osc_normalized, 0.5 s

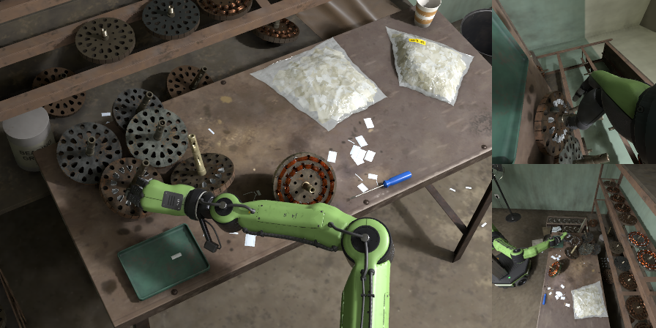R 603 -555 82, 65 -48 -59, 76 44 48, 24, tips 15 20 124, 15 74 126, 6 44 74, -10 40 66. Camera 177 244 1447, 14 -56 -82, -96 -28 3

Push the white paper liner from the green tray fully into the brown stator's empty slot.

[-0.091, -0.064, 0.103, 0.116, 0.056, 0.344, 0.50, 0.000, 0.000, 0.000, 0.000, 0.000, 0.000, 0.000, 0.000, 0.000, 0.000, 0.000, 0.000]
